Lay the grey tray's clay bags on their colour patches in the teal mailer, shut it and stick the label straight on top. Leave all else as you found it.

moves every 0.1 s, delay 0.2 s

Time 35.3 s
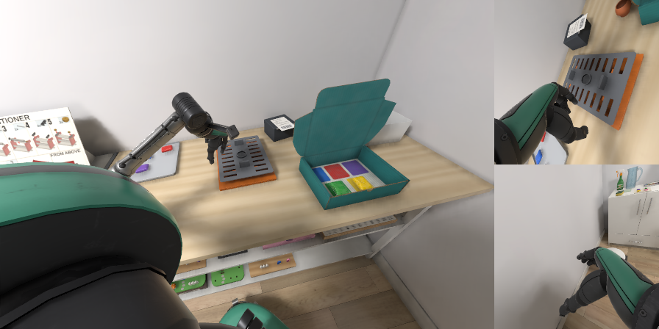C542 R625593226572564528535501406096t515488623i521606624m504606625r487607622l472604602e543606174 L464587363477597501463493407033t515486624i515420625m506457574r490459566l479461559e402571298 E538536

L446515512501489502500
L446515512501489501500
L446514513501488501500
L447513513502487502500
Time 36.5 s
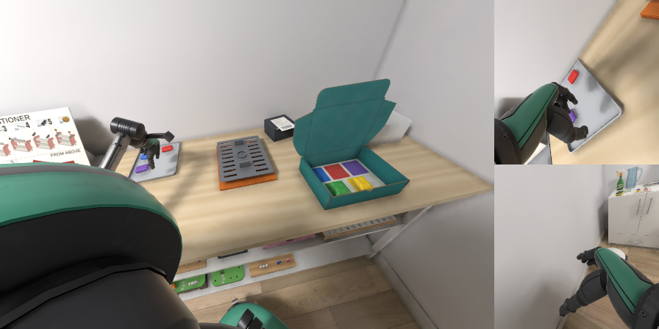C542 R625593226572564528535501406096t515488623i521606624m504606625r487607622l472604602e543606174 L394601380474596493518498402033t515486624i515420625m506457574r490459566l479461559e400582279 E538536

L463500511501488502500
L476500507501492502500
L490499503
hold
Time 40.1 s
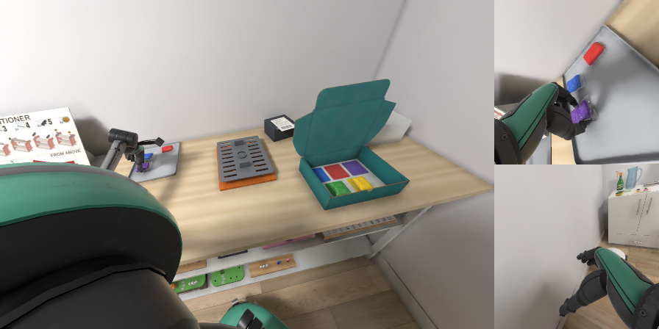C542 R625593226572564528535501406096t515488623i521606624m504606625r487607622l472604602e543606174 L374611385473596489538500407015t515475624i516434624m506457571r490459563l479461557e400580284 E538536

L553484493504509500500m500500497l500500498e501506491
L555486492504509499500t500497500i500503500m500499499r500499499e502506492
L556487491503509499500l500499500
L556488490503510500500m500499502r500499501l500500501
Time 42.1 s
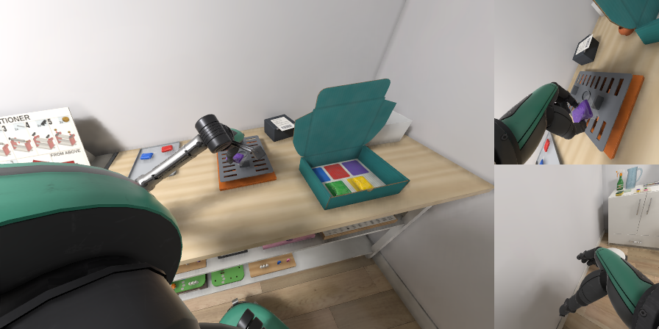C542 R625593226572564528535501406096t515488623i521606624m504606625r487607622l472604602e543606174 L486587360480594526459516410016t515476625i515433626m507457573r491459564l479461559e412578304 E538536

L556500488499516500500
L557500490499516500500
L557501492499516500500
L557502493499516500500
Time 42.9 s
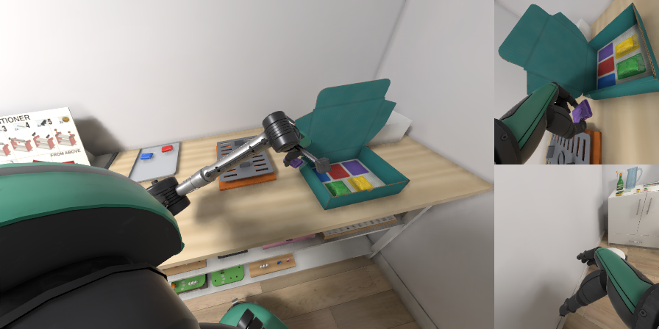C542 R625593226572564528535501406096t515488623i521606624m504606625r487607622l472604602e543606174 L531588353490595530426513435016t515476625i515433626m507457573r491459565l479461559e442584315 E538536

L556505509500515500500
L556505512500514499500
L555506516500513499500
L554506519500513500500
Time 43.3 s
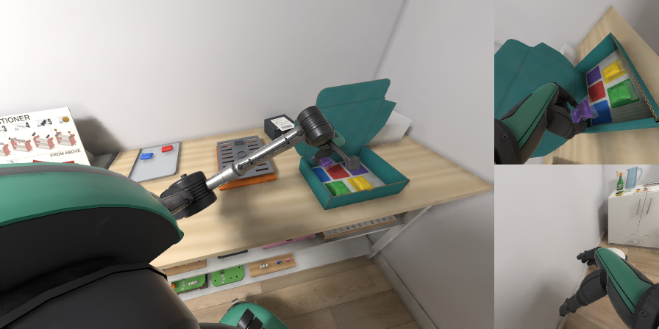C542 R625593226572564528535501406096t515488623i521606624m504606625r487607622l472604602e543606174 L555590355495595531413511453016t515476625i515433626m507457573r491459565l479461559e460582318 E538536

L552506522500513500500
L549506523501512499500
L539504520501509498500
L528503515501506499500
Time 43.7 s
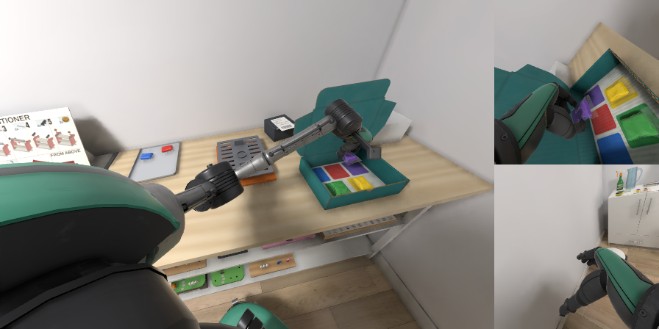C542 R625593226572564528535501406096t515488623i521606624m504606625r487607622l472604602e543606174 L578593362499595530405509470016t515476625i515433626m507457573r491459565l479461559e479575318 E538536

L515501508
L506500503
L501500501
hold
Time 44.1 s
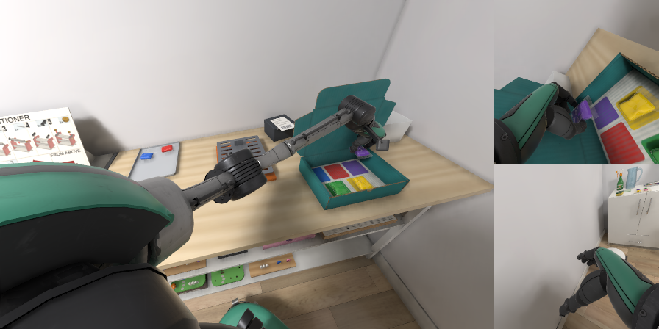C542 R625593226572564528535501406096t515488623i521606624m504606625r487607622l472604602e543606174 L591595368502595531403509479016t515476625i515433626m507457573r491459565l479461559e491567317 E538536

L500500500500500499500
L500500500
L500506499
L500517499
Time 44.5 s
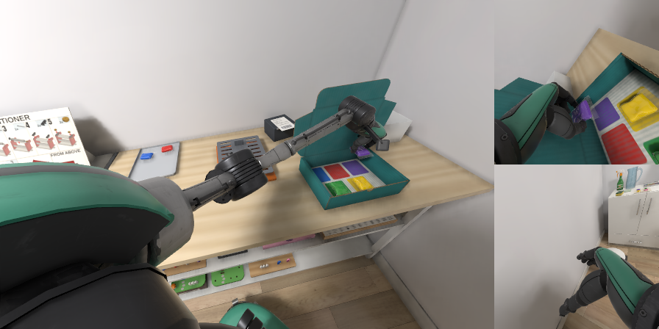C542 R625593226572564528535501406096t515488623i521606624m504606625r487607622l472604602e543606174 L591595369504595531403511479016t515476625i515433626m507457573r491459565l479461559e491567317 E538536

L500527498
L501531498
L502530498500501500500
L501526498
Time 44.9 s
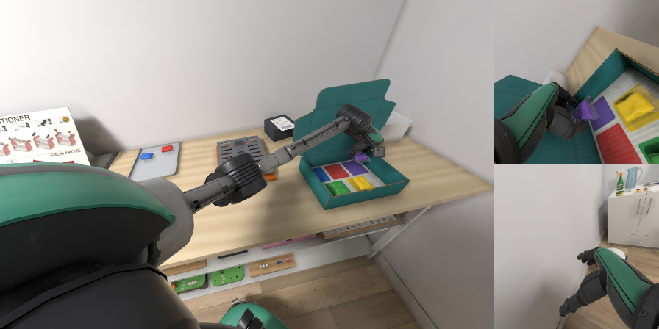C542 R625593226572564528535501406096t515488623i521606624m504606625r487607622l472604602e543606174 L591603368504595531403511479016t515476625i515433626m507457573r491459565l479461559e490570315 E538536

L500517499
hold
hold
hold
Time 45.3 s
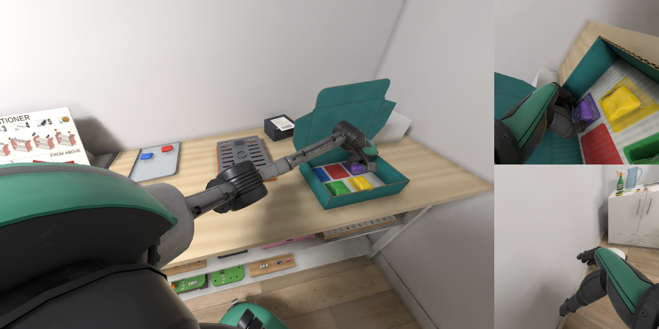C542 R625593226572564528535501406096t515488623i521606624m504606625r487607622l472604602e543606174 L591612368504595531403510479016t515476625i515433626m507457573r491459565l479461559e491572313 E538536

hold
hold
L499499499
hold
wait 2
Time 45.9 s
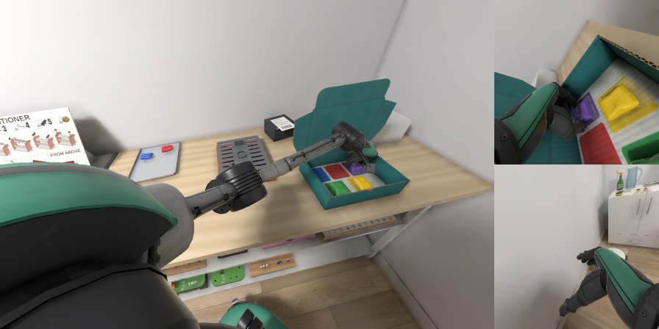C542 R625593226572564528535501406096t515488623i521606624m504606625r487607622l472604602e543606174 L591612367504595531403511479016t515476625i515433626m507457573r491459565l479461559e490573313 E538536

Lt500499500i500501500
Lt500504500i500495500m500500501
Lt500509500i500489500r500500501l500500501
Lt500510499i500488499m500500501
Lt500507500
Lt500503500
hold
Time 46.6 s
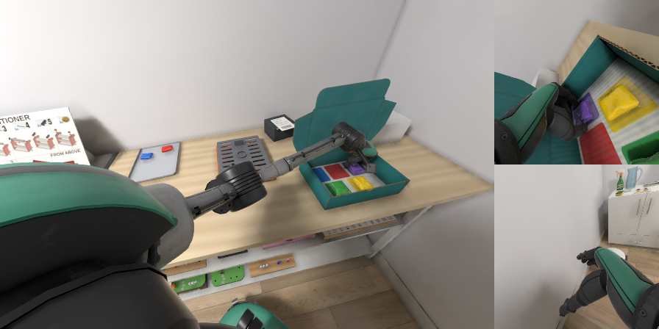C542 R625593226572564528535501406096t515488623i521606624m504606625r487607622l472604602e543606174 L591612368504595531403511479031t515485624i515422625m507457574r491459566l478461560e490573313 E538536

hold
L500492500
L500478500
L493467497501498500500
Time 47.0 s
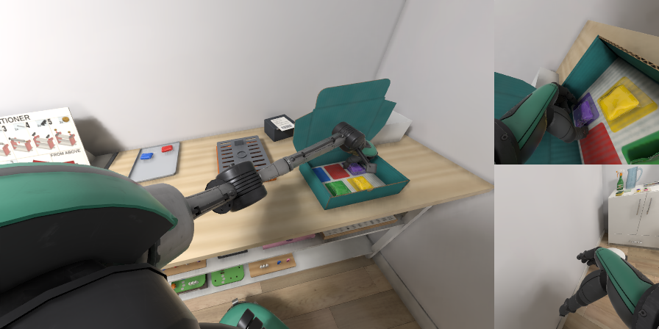C542 R625593226572564528535501406096t515488623i521606624m504606625r487607622l472604602e543606174 L591612367504595531403510479033t515487625i515420625m507457574r491459566l478461560e490573313 E538536

L481463492504496501500e480502511
L468469487506494502500
L457478483508491503500
L451486482508490503500
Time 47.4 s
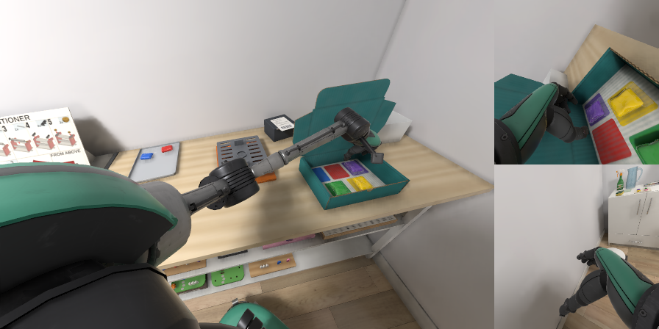C542 R625593226572564528535501406096t515488623i521606624m504606625r487607622l472604602e543606174 L584597365502593536404511475033t515487625i515420625m507457574r491459566l478461560e482573317 E538536

L449489483508489503500
L449490486508489504500
L448490487507489505500
L447491490506489505500
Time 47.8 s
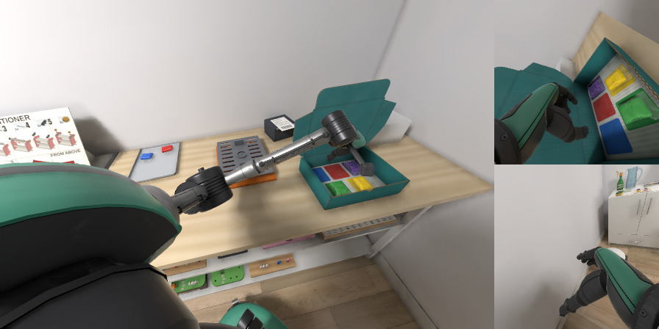C542 R625593226572564528535501406096t515488623i521606624m504606625r487607622l472604602e543606174 L563591358492588547408512462033t515487625i515420625m507457574r491459566l478461560e466580318 E538536

L446492493505489504500
L446493496504489504500
L446494499503489505500
L446496501502489504500e464492501
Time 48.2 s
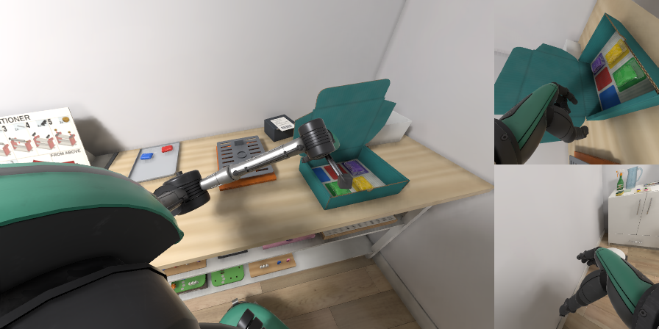C542 R625593226572564528535501406096t515488623i521606624m504606625r487607622l472604602e543606174 L542587355482584552414511451033t515487625i515420625m507457574r491459566l478461560e454581319 E538536

L446497504501489504500
L445498507500489504500
L445499510499489503500
L446500512498489503500
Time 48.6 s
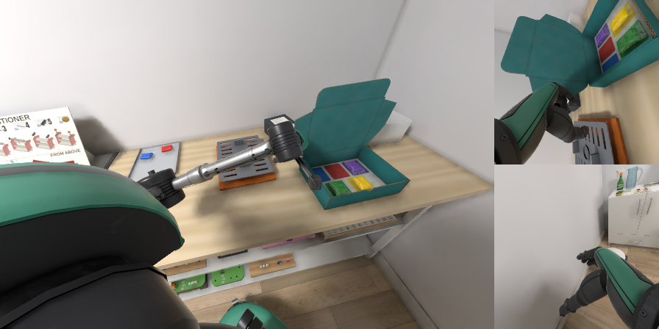C542 R625593226572564528535501406096t515488623i521606624m504606625r487607622l472604602e543606174 L519585356470581551421509439033t515487625i515420625m507457574r491459566l478461560e438579318 E538536

L446502514498489502500
L446503517497489501500
L446504518497489501500
L452503517497490501500
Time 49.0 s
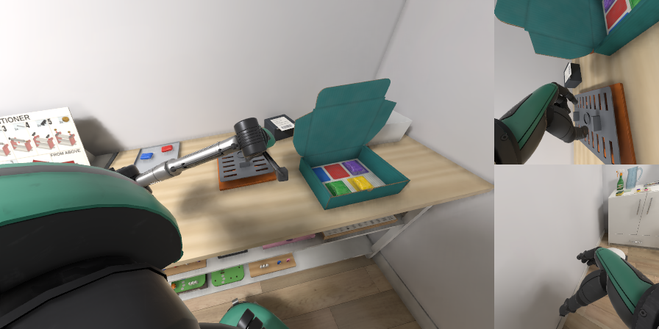C542 R625593226572564528535501406096t515488623i521606624m504606625r487607622l472604602e543606174 L496586361461581543432506427033t515487625i515420625m507457574r491459566l478461560e419571315 E538536

L462503514497492501500e471454493
L470502511498494500500e479463492
L474502511498495499500e486495486
L466503514497494499500e491531476
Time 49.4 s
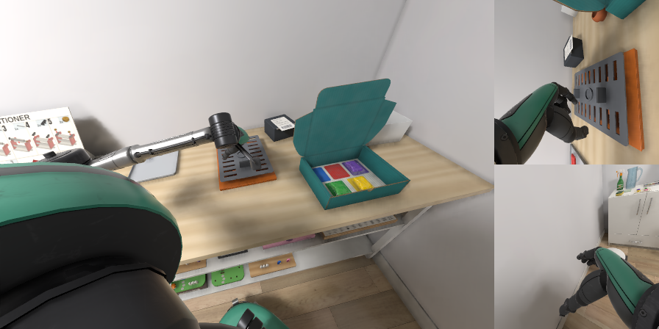C542 R625593226572564528535501406096t515488623i521606624m504606625r487607622l472604602e544606174 L478587367455582535441502419033t515487625i515420625m507457574r491459566l478461560e403554311 E538536

L455505519497492499500
L449506521497490499500
L448506522497490499500
L449506522497490498500
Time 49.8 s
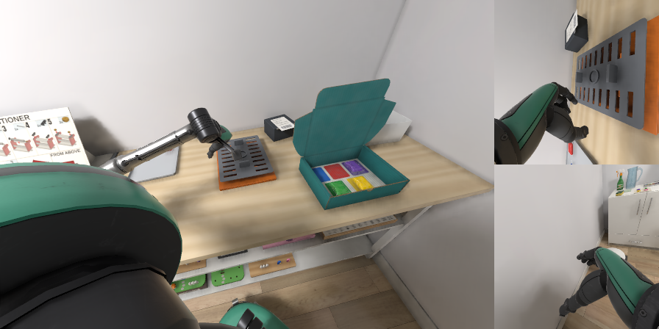C542 R625593226572564528535501406096t515488623i521606624m504606625r487607622l472604602e543606174 L462589374455585527450500414033t515487625i515420625m507457574r491459566l478461560e398561301 E538536

L450507521497491498500
L449507521498491498500
L449506521499491497500
L449507521499490497500
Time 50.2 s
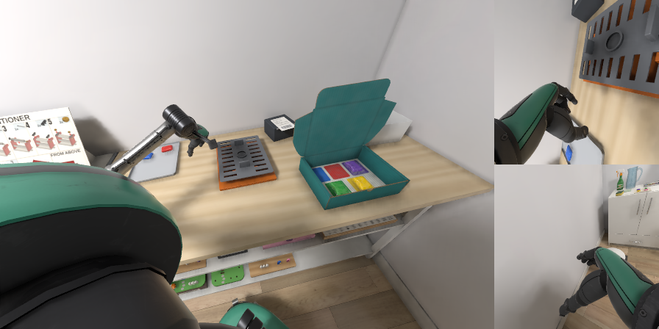C542 R625593226572564528535501406096t515488623i521606624m504606625r487607622l472604602e543606174 L439592383455588516462497407033t515487625i515420625m507457574r491459566l478461560e397569293 E538536

L450507521499490497500e499499499
L450506520499491496500
L449506519500491496500
L448506519500490496500
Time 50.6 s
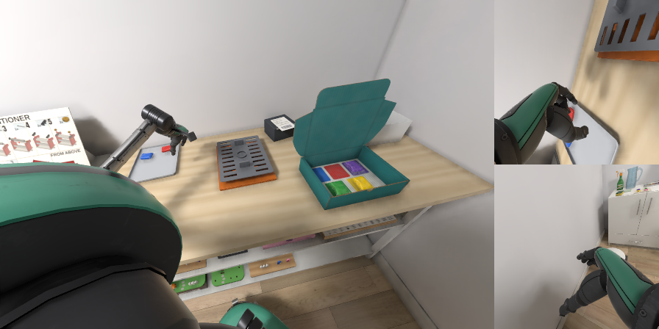C542 R625593226572564528535501406096t515488623i521606624m504606625r487607622l472604602e543606174 L418595391458590507476497403033t515487625i515420625m507457574r491459566l478461560e397571290 E538536

L448506519500490497500
L448505518501490497500
L448505517502490496500
L448505516502491496500e501488513
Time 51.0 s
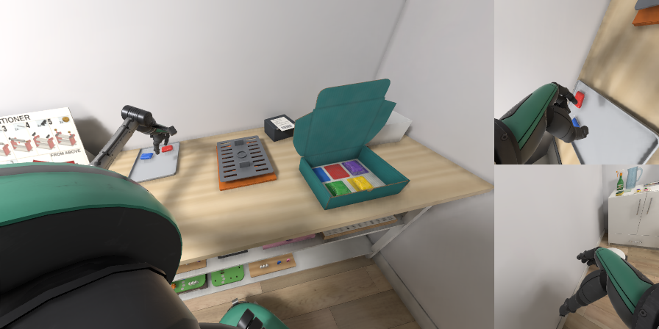C542 R625593226572564528535501406096t515488623i521606624m504606625r487607622l472604602e543606174 L392598400464593500491497400033t515487625i515420625m507457574r491459566l478461560e398569294 E538536

L449505515502491497500e501484515
L457503513502492498500
L469502510502494498500
L483501506
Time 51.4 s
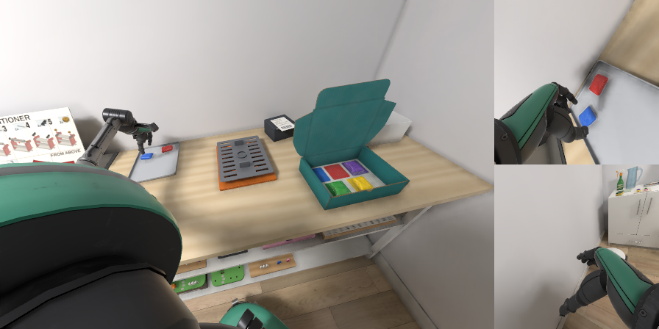C542 R625593226572564528535501406096t515488623i521606624m504606625r487607622l472604602e543606174 L374601405469595498503499400033t515487625i515420625m507457574r491459566l478461560e398565298 E538536

L494499503501499500500
hold
hold
hold
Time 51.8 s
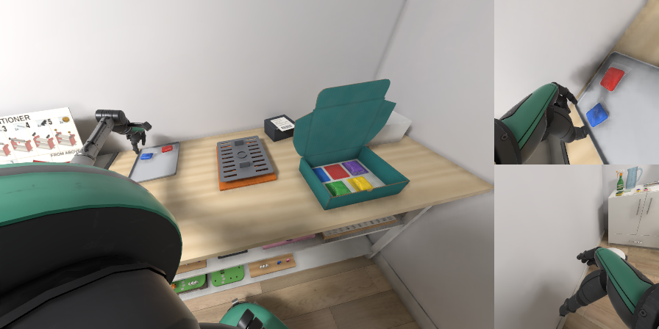C542 R625593226572564528535501406096t515488623i521606624m504606625r487607622l472604602e543606174 L367601407471596498507500400033t515487625i515420625m507457574r491459566l478461560e399562302 E538536

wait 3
L501500500
hold
hold
L501512500
L503524500500499500500
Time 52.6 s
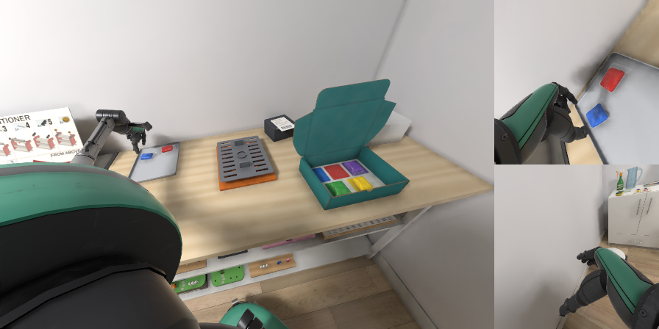C542 R625593226572564528535501406096t515488623i521606624m504606625r487607622l472604602e543606174 L367601407471596498507500400033t515487625i515420625m507457574r491459566l478461560e399562302 E538536

L503528500
L503524500
L502514500
hold
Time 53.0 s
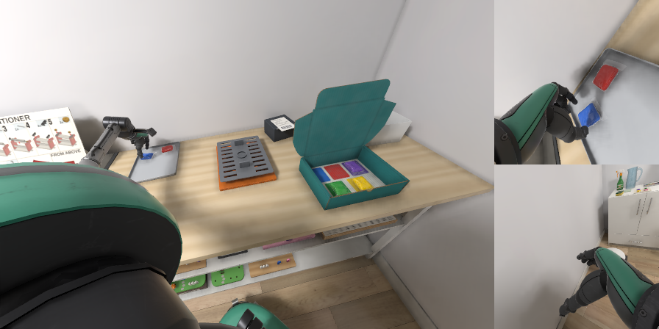C542 R625593226572564528535501406096t515488623i521606624m504606625r487607622l472604602e543606174 L368609408471596498508500400033t515487625i515420625m507457574r491459566l478461560e400564302 E538536

L500501499
hold
Lt500496500i501503501
Lt500494500i500509501
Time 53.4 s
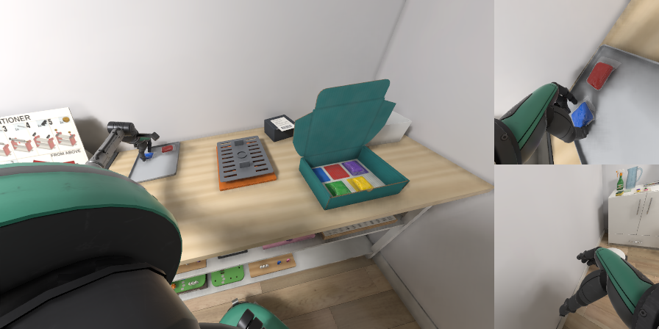C542 R625593226572564528535501406096t515488623i521606624m504606625r487607622l472604602e543606174 L369612408471596498508500400034t515487625i514419625m507457574r491459566l478461560e401565302 E538536

Li500511500
Lt500495500i501506500
Lt500496500i501505500
Lt500496500
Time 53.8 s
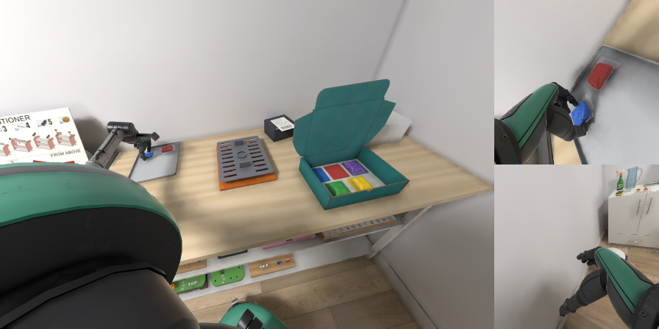C542 R625593226572564528535501406096t515488623i521606624m504606625r487607622l472604602e543606174 L369612408471596498508501400025t515481625i514427626m507457574r491459566l478461560e401565302 E538536

Lt500498499i501505499
Lt500493499i501511498m500500498r500500498l501500498
L500500499t501489498i502514497m500500497r499500497
L502488499t501489498i502513497m500500497l501500497
L507475498500499501500m500500497r500500497
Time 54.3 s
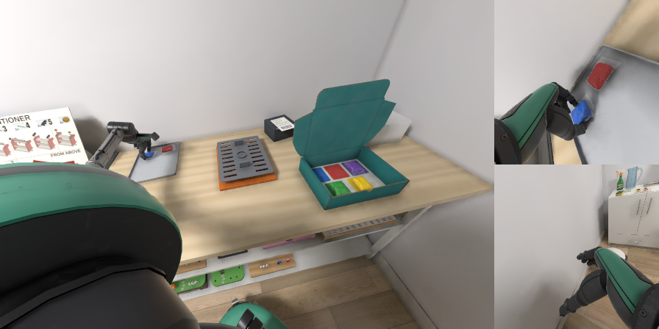C542 R625593226572564528535501406096t515488623i521606624m504606625r487607622l472604602e543606174 L369612408471596498508501400020t515478624i515429625m507457573r491459566l479461559e401565302 E538536

L524473493500498502500t500495499i500505499m500500497r500500497l501500497
L541480487500496503500t500498500i500502500m500500497
L550486484500495503500r500499498l500499498
L551488482500496503500t500498500e497508488
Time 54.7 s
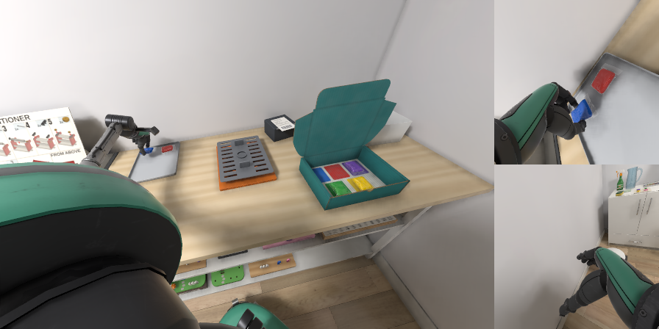C542 R625593226572564528535501406096t515488623i521606624m504606625r487607622l472604602e544606174 L373605406470595498510501400014t515475624i516435624m507457569r490460562l479461556e399565300 E538536

L551490481500497501500t500498500i500502500m500500501r500499500l500499501e498506491
L551490480500497500500t500498500m500500502r500500502l500500502e500506494
L550491479500498499500t500498500m500500503e501505497
L550491479499499498500r500501502l500501502
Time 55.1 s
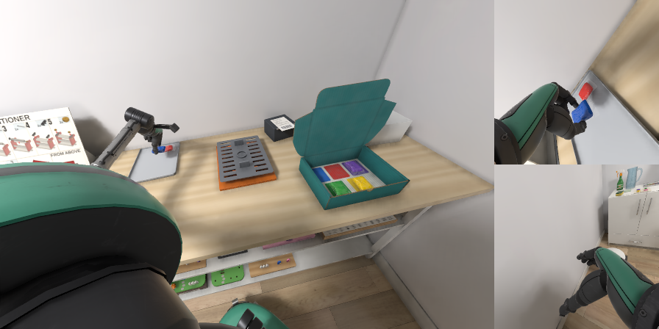C542 R625593226572564528535501406096t515488623i521606624m504606625r487607622l472604602e543606174 L394599399466594497515502401016t515476624i515433625m507457567r490459560l479460554e398570294 E538536

L550491478499499497500m499500502r500500502
L550490478500499497500m499500502r500500502
L549491477500500496500l500500501
L549492477499501496500e504499507
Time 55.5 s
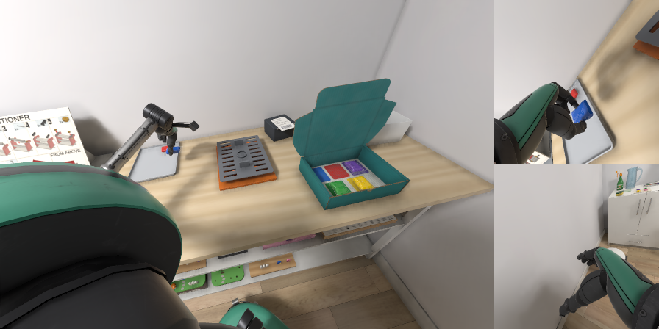C542 R625593226572564528535501406096t515488623i521606624m504606625r487607622l472604602e543606174 L415595389468595497518502402016t515476625i515433625m507457570r490459563l478461557e399572293 E538536

L550492477499501496500m500500501e504496510
L550492477499501496500t500499500r500500501l501500501e505496513
L549493477499501495500i500502500e508497515
L549493478500501495500e509496517
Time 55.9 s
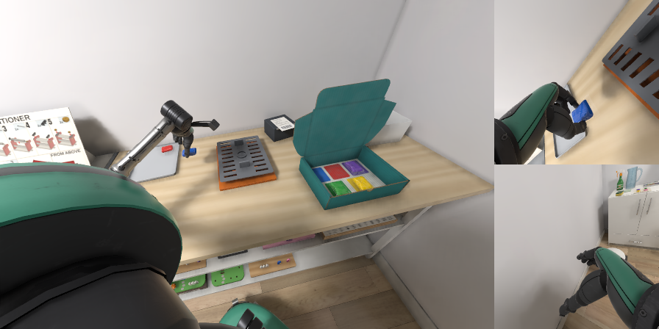C542 R625593226572564528535501406096t515488623i521606624m504606625r487607622l472604602e543606174 L436592380472596497517502402016t515476625i515433625m506457572r490459564l478461558e400572295 E538536

L550493479500501495500m500499501
L551494479499502495500t500497499
L551494479500502495500i500503499e513484526
L551495480500501495500e515479528
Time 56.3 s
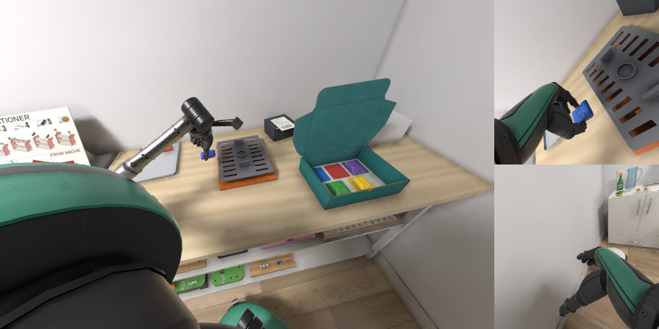C542 R625593226572564528535501406096t515488623i521606624m504606625r487607622l472604602e543606174 L457589370478598498516501401017t515477625i515433626m506457572r490459565l479461559e404570302 E538536

L550496481499501496500e526494526
L552496482499502496500e535505525
L553497483500502496500e538504524
L553497485500501496500e537492526
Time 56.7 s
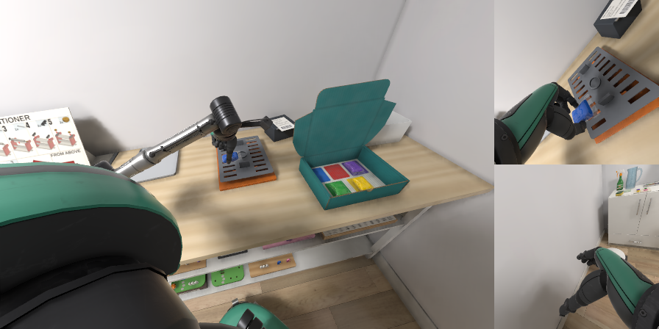C542 R625593226572564528535501406096t515488623i521606624m504606625r487607622l472604602e543606174 L479588362484599498514500401016t515476624i515433625m506456573r490459565l479461559e412566313 E538536

L553498487e537479528
L552500488e540476526
L553501491e544479521
L554502493e549484516
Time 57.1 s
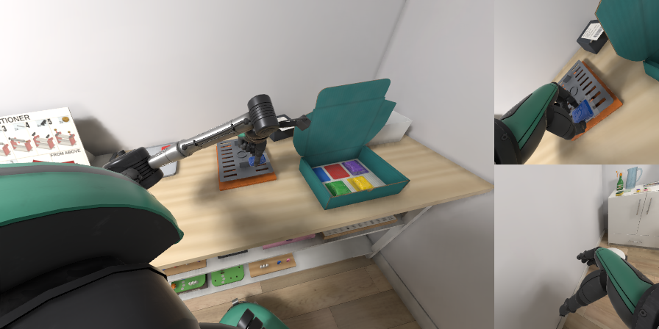C542 R625593226572564528535501406096t515488623i521606624m504606625r487607622l472604602e543606174 L502587355488599498513499401016t515476624i515433625m506456573r490459565l479461559e429563324 E538536

L554503497500500501500e552486512
L554505500500499503500e555485507
L554506503500498504500e557480503
L554507507500498505500e559476497
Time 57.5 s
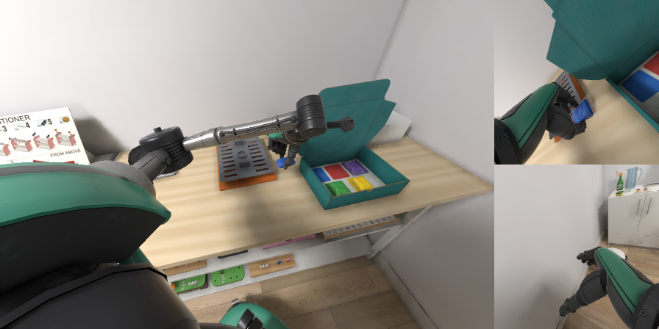C542 R625593226572564528535501406096t515488623i521606624m504606625r487607622l472604602e543606174 L527588352487599497513499401016t515476624i515433625m506456573r490459565l479461559e456554332 E538536

L552509513500497507500e563483489
L550509516500496508500e565491479
L540509514500496507500e555495476
L528506510500498504500
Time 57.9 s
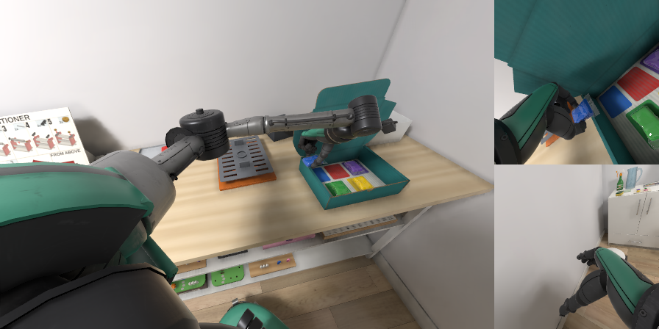C542 R625593226572564528535501406096t515488623i521606624m504606625r487607622l472604602e543606174 L547591355479598496517499401016t515476624i515433625m506456573r490459565l479461559e476547330 E538536

L514504505500499502500
hold
hold
hold
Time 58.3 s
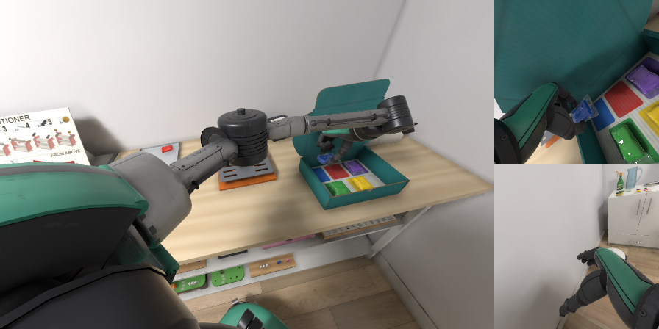C542 R625593226572564528535501406096t515488623i521606624m504606625r487607622l472604602e543606174 L559594359471595493521500402016t515476624i515433625m506456573r490459565l479461559e495545321 E538536

hold
L500500500
hold
L499500499
hold
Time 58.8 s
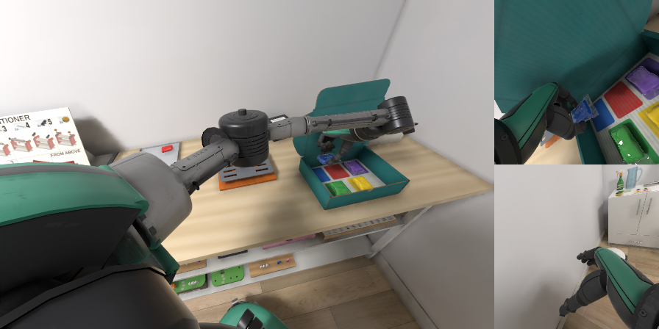C542 R625593226572564528535501406096t515488623i521606624m504606625r487607622l472604602e543606174 L559594359471596494521500402016t515476624i515433625m506456573r490459565l479461559e495545321 E538536

hold
hold
L500511501
L500523501
L499531501
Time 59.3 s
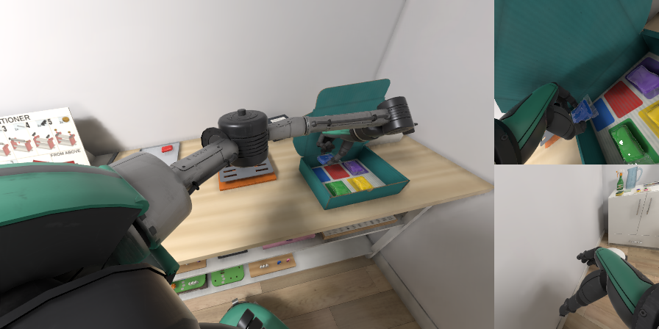C542 R625593226572564528535501406096t515488623i521606624m504606625r487607622l472604602e543606174 L559594359471596494521500402016t515476624i515433625m506456573r490459565l479461559e494546322 E538536

L499531501
L499528500
L499521501501501500500
L500512501
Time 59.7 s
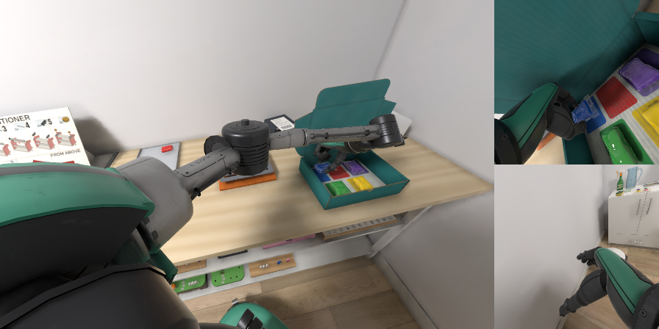C542 R625593226572564528535501406096t515488623i521606624m504606625r487607622l472604602e543606174 L559606359471595493521500402016t515476624i515433625m506456573r490459565l479461559e495551320 E538536

L500504500
hold
hold
hold
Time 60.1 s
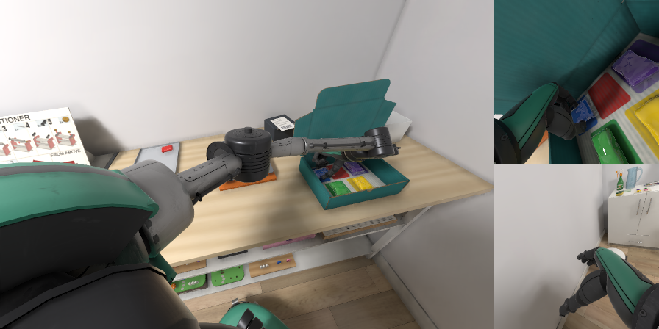C542 R625593226572564528535501406096t515488623i521606624m504606625r487607622l472604602e543606174 L559612360471595494520501402016t515476624i515433625m506456573r490459565l479461559e495554319 E538536

Lt500498500i500502500
Lt500501500i500498500
Lt500506500i500492500m500500501r500501501l500500501
Lt500510500i500488500
Li500489500
Li500494500
hold
